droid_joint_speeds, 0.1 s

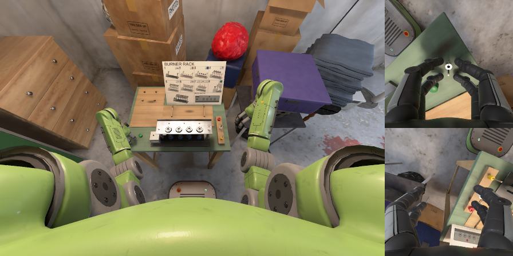R joints 17 -10 63 58 123 144 -5, 489 -325 143, 0 0 -100, -35 94 0, 98, tips 18 -57 147, 18 56 147, -18 56 147, -18 -57 147. L joints 31 -4 37 63 140 119 -20, 438 415 14, 0 0 -100, 62 78 0, 19, tips 18 18 147, 18 -18 147, -18 -19 147, -18 18 147. Torso joints 775. Base. Head 0 62. Camera 98 0 797, 47 0 -88, 0 -100 0

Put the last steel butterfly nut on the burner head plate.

[0.00, 0.00, 0.00, 0.00, 0.00, 0.00, 0.00, 0.22, 0.000, 0.000, 0.000, 0.000, 0.000, 0.000, 0.000, 0.000, 0.000, 0.000, 0.000, 0.000, 0.00, 0.00, 0.00, 0.00, 0.00, 0.00, 0.00, 0.98, 0.000, -0.130, -0.020, 0.000, 0.109, -0.020, 0.000, 0.000, 0.000, 0.000, 0.000, 0.000, 0.000, 0.000, 0.000, 0.00, 0.00, 0.00]
